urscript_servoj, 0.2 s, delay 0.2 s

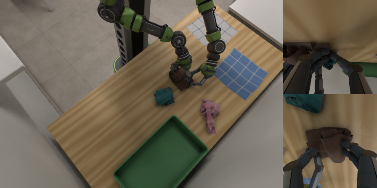R joints -31 -13 91 -40 -46 -121, 419 -90 831, 12 -2 -99, -98 13 -12, 63, tips 0 -41 146, 12 40 147, -12 39 147. L joints -18 15 43 81 -31 137, 494 -74 804, -17 -70 -69, 97 -24 0, 4, tips 0 11 146, 12 -10 147, -12 -10 147. Torso joints 784. Base. Camera 587 -572 1750, -24 23 -94, 68 73 1
servoj([-0.5416, -0.2207, 1.5817, -0.7004, -0.7972, -2.1118]) # right
rq_move(127) # right
set_thumb([0.000, -0.041, 0.146]) # right
set_index([0.012, 0.040, 0.147]) # right
set_middle([-0.012, 0.039, 0.147]) # right
servoj([-0.3074, 0.2574, 0.7490, 1.4125, -0.5404, 2.3942]) # left
rq_move(248) # left
set_thumb([0.000, 0.011, 0.146]) # left
set_index([0.012, -0.010, 0.147]) # left
set_middle([-0.012, -0.010, 0.147]) # left
set_torso([0.784])
set_base([0.000, 0.000, 0.0000])

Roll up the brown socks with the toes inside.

servoj([-0.5138, -0.2005, 1.5728, -0.6798, -0.7885, -2.1502]) # right
set_middle([-0.012, 0.040, 0.147]) # right
servoj([-0.3078, 0.2561, 0.7462, 1.4166, -0.5398, 2.3881]) # left
rq_move(244) # left
set_index([0.012, -0.013, 0.148]) # left
set_base([0.000, 0.000, 0.0001])
